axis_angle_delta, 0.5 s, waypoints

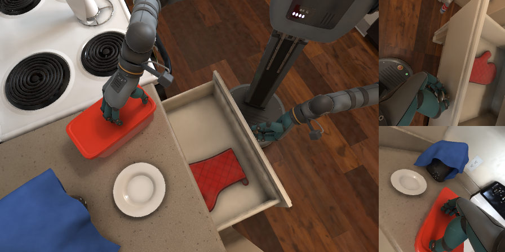R 482 -379 274, 2 -1 -100, 90 -44 2, 77, tips 16 0 124, 21 92 126, 4 92 125, -12 93 122, -27 93 108. L 344 -20 79, 26 -94 -23, -30 -31 90, 17, tips 16 -31 123, 22 -60 124, 4 -66 125, -12 -59 122, -28 -61 109. Camera 642 -108 845, -29 -17 -94, -37 93 -5

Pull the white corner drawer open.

right position: -2.5 4.3 -0.3; rotation: -0.19 0.57 -0.80 0.7; thumb: 0.0 0.0 0.1; index: 0.0 0.0 0.0; middle: 0.0 0.0 0.0; ring: 0.0 0.0 0.0; little: 0.0 0.0 0.0
left position: -5.9 6.1 0.0; rotation: -0.93 -0.36 -0.03 0.4; gripper: 0.2; thumb: 0.2 -3.6 -1.8; index: -0.2 1.9 -0.8; middle: 0.1 1.5 -0.6; ring: 0.0 -0.1 0.0; little: 0.0 0.0 0.0
